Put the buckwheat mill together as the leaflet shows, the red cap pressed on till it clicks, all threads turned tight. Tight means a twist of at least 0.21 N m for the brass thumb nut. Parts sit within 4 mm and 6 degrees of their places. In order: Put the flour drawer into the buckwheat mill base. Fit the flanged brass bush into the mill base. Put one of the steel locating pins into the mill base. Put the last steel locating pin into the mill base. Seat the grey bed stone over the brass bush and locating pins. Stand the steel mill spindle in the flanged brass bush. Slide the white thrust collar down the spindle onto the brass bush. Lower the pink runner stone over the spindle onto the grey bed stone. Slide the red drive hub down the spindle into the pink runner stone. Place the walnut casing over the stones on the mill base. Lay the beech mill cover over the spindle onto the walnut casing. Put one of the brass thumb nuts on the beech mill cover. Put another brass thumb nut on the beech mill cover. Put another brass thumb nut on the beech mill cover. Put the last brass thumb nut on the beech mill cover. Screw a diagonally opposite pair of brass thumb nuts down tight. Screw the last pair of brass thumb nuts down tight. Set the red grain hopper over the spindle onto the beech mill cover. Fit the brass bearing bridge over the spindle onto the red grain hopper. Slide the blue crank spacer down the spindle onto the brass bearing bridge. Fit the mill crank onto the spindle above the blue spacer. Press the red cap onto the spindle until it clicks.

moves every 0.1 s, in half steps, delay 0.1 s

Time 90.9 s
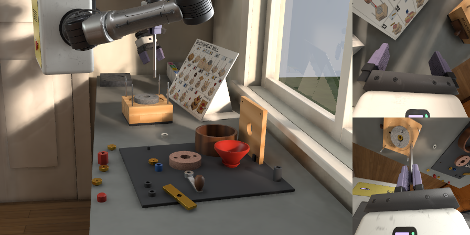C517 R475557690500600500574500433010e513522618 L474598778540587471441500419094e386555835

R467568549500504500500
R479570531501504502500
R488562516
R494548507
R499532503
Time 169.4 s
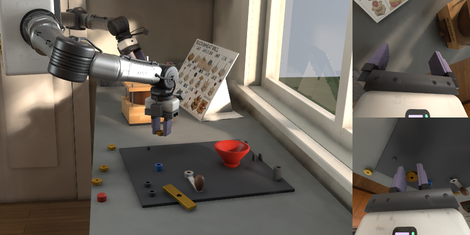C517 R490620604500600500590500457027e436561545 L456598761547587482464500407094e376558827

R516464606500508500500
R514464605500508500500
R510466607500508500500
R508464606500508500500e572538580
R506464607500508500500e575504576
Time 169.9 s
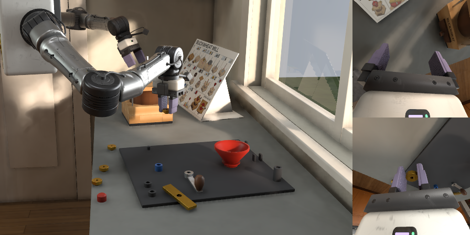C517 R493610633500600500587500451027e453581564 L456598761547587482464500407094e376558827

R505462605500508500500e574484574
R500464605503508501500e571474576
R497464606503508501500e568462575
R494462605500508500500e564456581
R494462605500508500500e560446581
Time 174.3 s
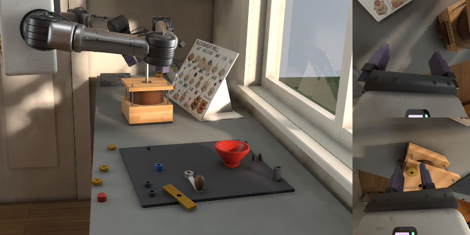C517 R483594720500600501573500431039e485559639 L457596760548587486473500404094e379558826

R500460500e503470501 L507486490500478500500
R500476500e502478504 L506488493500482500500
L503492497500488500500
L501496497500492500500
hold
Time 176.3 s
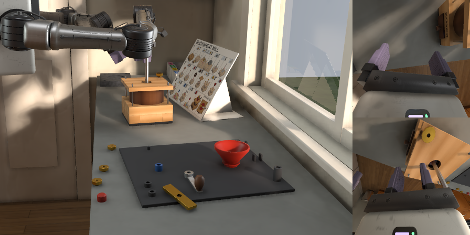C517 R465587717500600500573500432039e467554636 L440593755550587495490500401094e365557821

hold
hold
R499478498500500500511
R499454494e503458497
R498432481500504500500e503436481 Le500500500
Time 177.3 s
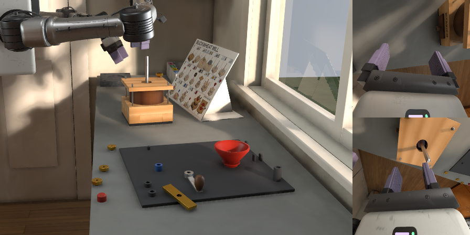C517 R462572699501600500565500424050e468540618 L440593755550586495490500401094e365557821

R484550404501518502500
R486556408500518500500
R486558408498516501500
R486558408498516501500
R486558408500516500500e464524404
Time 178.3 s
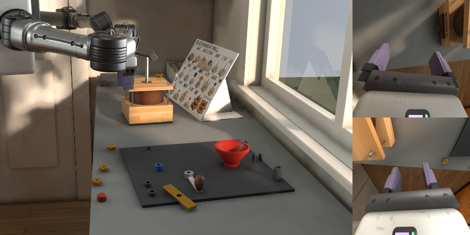C517 R454600652500600500540500409050e453554573 L440593756550586495490500401094e365557821

R486556410500514500500
R486558410500514500500
R486558410500516500500
R485558411498516501500
R487556416498514501500
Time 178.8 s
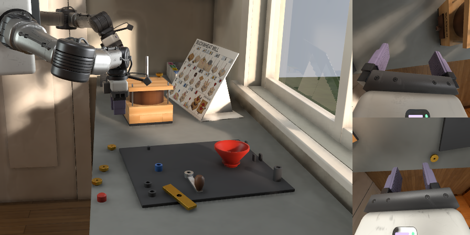C517 R450617626500600500526500403050e429556548 L440593755550586495490500401094e365557821

R488552424500514500500
R490546437500512500500
R493542449500510500500
R496534467
R498524481
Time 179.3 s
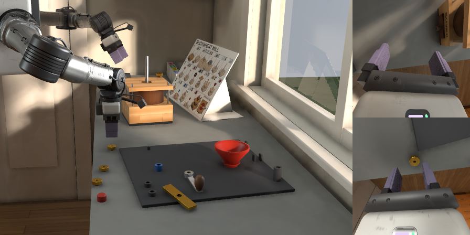C517 R448629610500600500517500401050e417553541 L440593755550587495490500401094e365557821

R499512492500502500500
R499504498
R500500500
hold
R500502500
R503512501
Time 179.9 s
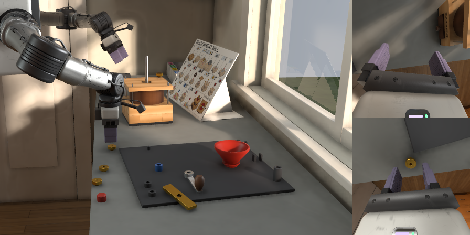C517 R447631609500600500516500401050e416553541 L440593756550586495490500401094e365557821

R505524502
R503532503
R501534502
R500528500
R500518500
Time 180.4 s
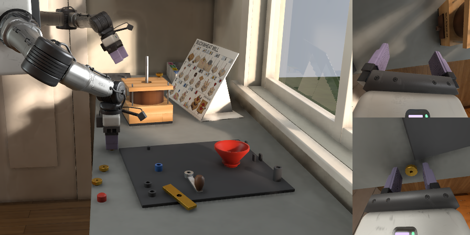C517 R448638610500600500516500401050e419556542 L440593756550587495490500401094e365557821

R499510498
hold
R500500500
R502498499500500500460
R503498501500500500460
R500500500500500500460
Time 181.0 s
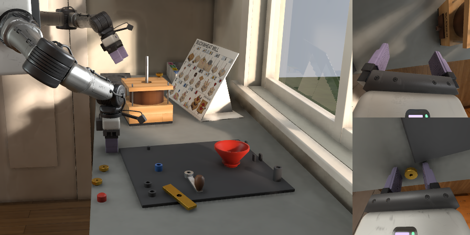C517 R448639610500600500516500401048e419556542 L440593756550586495490500401094e365557821

R500500500500500500460
R500500500500500500466
R500500500
hold
hold
R501480502
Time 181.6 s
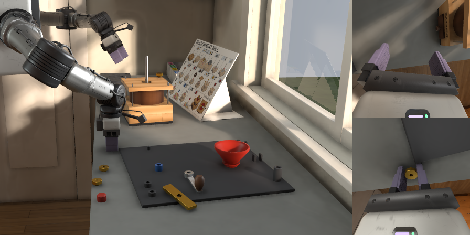C517 R448639610500600500516500401027e419556542 L440593756550586495490500401094e365557821

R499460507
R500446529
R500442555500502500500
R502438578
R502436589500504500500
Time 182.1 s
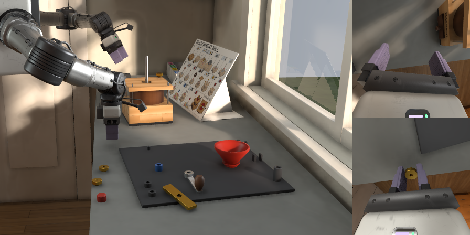C517 R448627618500600500515500401027e424556545 L440593755550587495490500401094e365557821

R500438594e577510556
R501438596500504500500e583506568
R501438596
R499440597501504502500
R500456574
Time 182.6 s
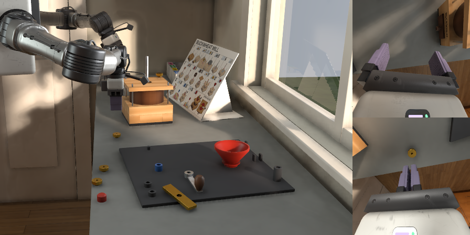C517 R448611642500600500512500401000e445558563 L440593756550586495490500401094e365557821

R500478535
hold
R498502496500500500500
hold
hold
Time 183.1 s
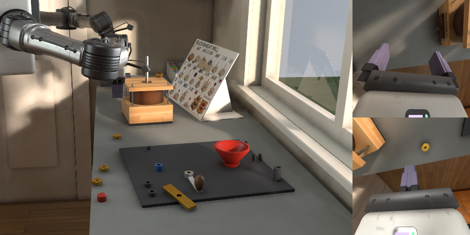C517 R448606649500600500511500401000e448558568 L440593755550587495490500401094e365557821

hold
R500514491500500500540
R501532482500498500540
R500552471500496500540
R500562465500496500540
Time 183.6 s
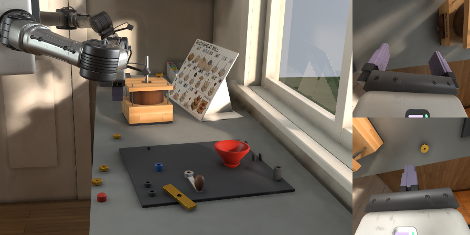C517 R448611647500600500512500401000e446560565 L440593756550586495490500401094e365557821

R500564465500496500540
R501560467500496500540
R500552471500496500532
R500542476
R501532482
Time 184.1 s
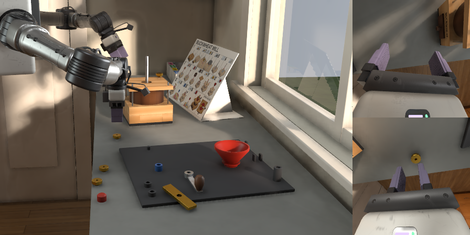C517 R448627639499600500515500401041e439564559 L440593756550587495490500401094e365557821

R501522488500498500500
R502510495
hold
R500500500
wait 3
R498500501
hold
hold
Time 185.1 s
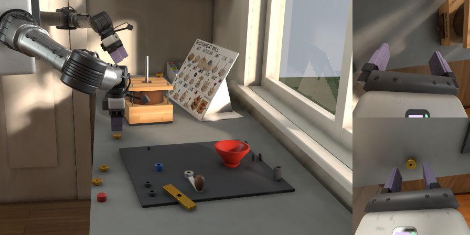C517 R448630637500600500516500401050e438565558 L440593756550587495490500401094e365557821

hold
R500514500
R500526500
R500534500
R500532500
R500528500499500498500
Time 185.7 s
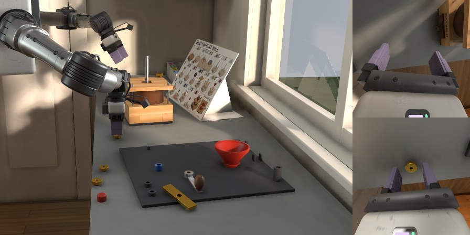C517 R448636637499600500516500401050e438567559 L440593756550587495490500401094e365557821

R500520500
hold
hold
hold
R500500500500500500460
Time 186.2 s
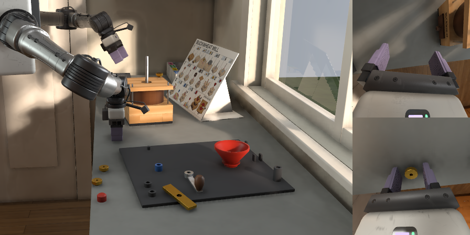C517 R448639637500600500516500401050e439569559 L440593756550586495490500401094e365557821

R500500500500500500460
R500500500500500500460
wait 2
R500500500500500500460
R500500500500500500465
hold
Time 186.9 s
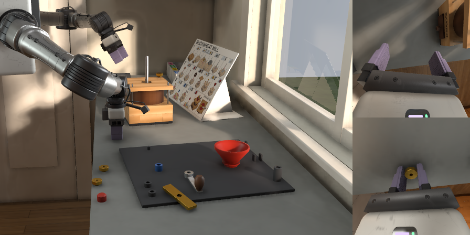C517 R448639637500600500516500401027e439569559 L440593756550587495490500401094e365557821

hold
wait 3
R500480500
R501458502e501478493
R501432506e505468496
R501416513500502500500
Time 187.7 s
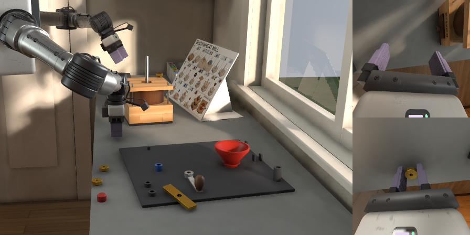C517 R448635637500600500516500401027e439567559 L440593756550587495490500401094e365557821

R500408529
R500410544500502500500
R500416559500502500500
R501424572500504500500
R501436582500504500500
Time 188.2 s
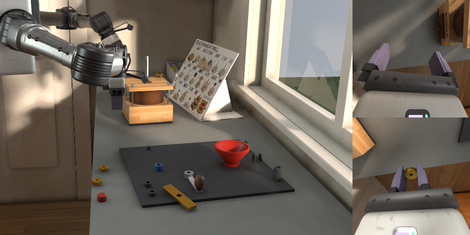C517 R448610647501600500514500401027e448560568 L440593756550587495490500401094e365557821

R500446590500504500500e562484591
R498456595501506502500e558482601
R499462597500506500500
R501468600500504500500
R499470601500504500500
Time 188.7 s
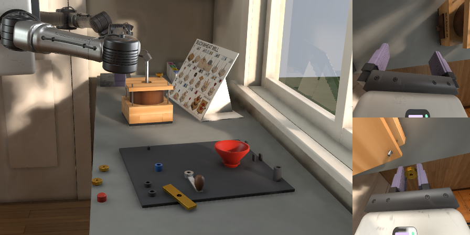C517 R448597672501600499509499400027e463556594 L440593755550587495490500401094e365557821

R499474601500506500500
R499478601502506499500
R501486596502504499500
R499494588502504499500
R499506572500504500500
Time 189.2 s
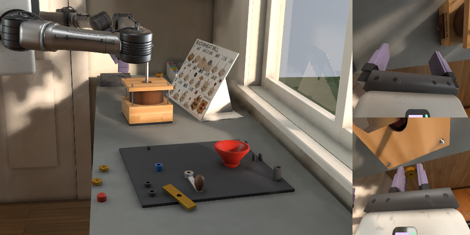C517 R448592698500600499505499400027e468555621 L440593756550587495490500401094e365557821

R500516555
R501524532500502500500
R500524515
R500516504
hold
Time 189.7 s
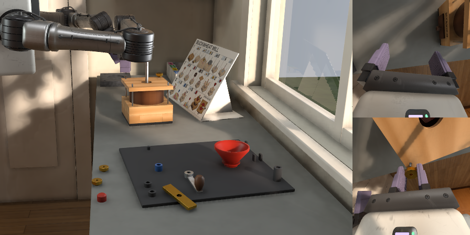C517 R448597709500600499503499400027e468558630 L440593756550587495490500401094e365557821

hold
hold
R502502499
R503508501502500499500
R501510502
R500510500
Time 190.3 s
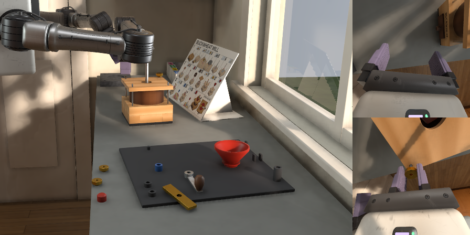C517 R449598709501600500503500400027e468558629 L440593756550586495490500401094e365557821

R500510500
R500510500e500498500
R500510500
R502512499
hold
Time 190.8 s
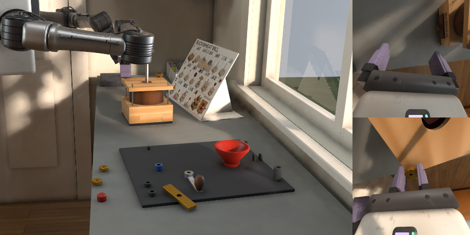C517 R449601709500600500503500400027e467559629 L440593756550586495490500401094e365557821

hold
hold
R502502499500500500512
hold
hold
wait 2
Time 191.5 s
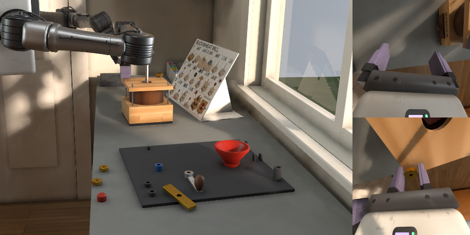C517 R449601709500600500503500400039e467559629 L440593756550587495490500401094e365557821

hold
R498488501
R500468500
R502448495500500500511
R504438485
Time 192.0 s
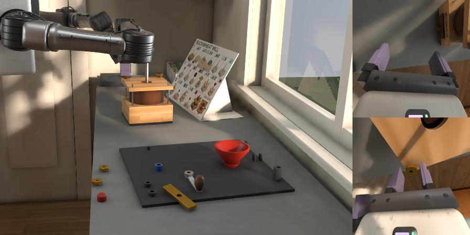C517 R449595708500600500503500400039e468556629 L440593756550586495490500401094e365557821

R509444461
R514466428500498500500
R520488406
R520506397498498501500
R520516397498496501500
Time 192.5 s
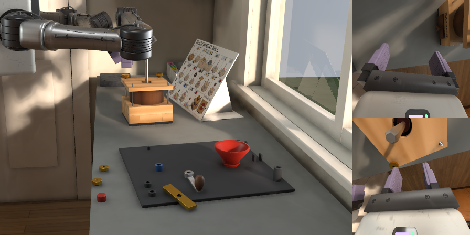C517 R453588689500600500504500400050e467553610 L440593755550586495490500401094e365557821

R520520397e474504387
R517520396500498500500
R515520395500498500500
R513522396500496500500
R511522397
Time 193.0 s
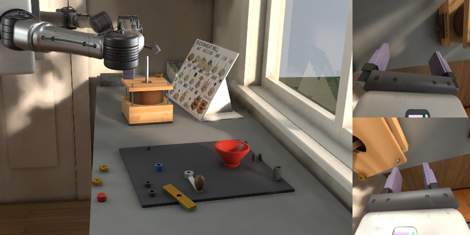C517 R457593662501600501507501400050e457555580 L440593756550586495490500401094e365557821

R509522396498498501500
R506522395498498501500
R504522395500498500500
R500522397500496500500
R498522396
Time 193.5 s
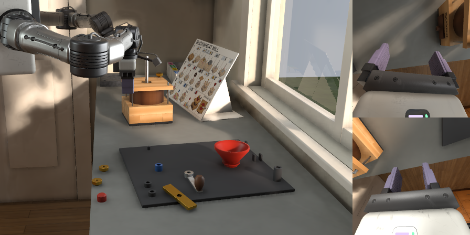C517 R458599634500600501510501400050e437554555 L440593756550586495490500401094e365557821

R495522395
R492520394500498500500
R489520396500496500500
R487522396
R485522397500498500500
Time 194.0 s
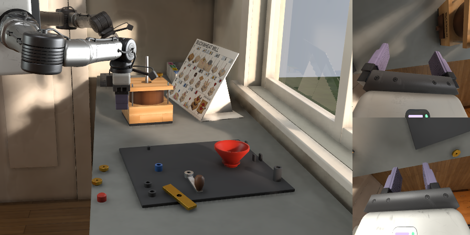C517 R456604609500600501512501401050e416549541 L440593756550586495490500401094e365557821

R483522398500498500500e409478468
R481522397498498501500e409480472
R482526399500498500500e414480479
R480536401500498500500
R482548414499498498500
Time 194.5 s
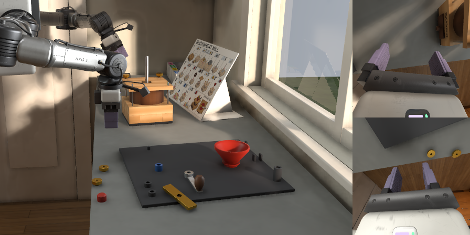C517 R451612579500600501514501401050e389542532 L440593756550586495490500401094e365557821

R484560428497498499500
R490564448
R494560467
R497550484
R498538495500498500500
